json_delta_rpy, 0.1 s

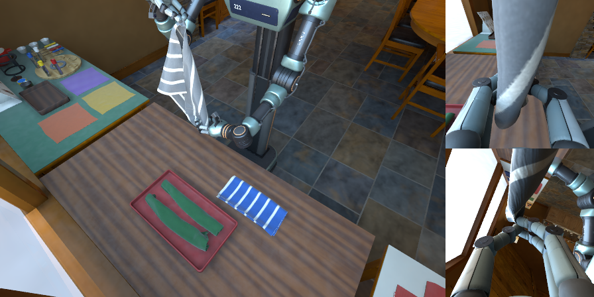R 472 -57 1431, 20 92 -35, -90 3 -44, 0, tips 0 -4 143, 12 3 145, -12 5 146. L 486 -2 1025, -3 -96 -27, -100 3 0, 0, tips 0 5 143, 12 -7 145, -12 -7 145. Base. Camera 981 510 1724, -49 -38 -78, -61 79 0

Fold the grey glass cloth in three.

{}
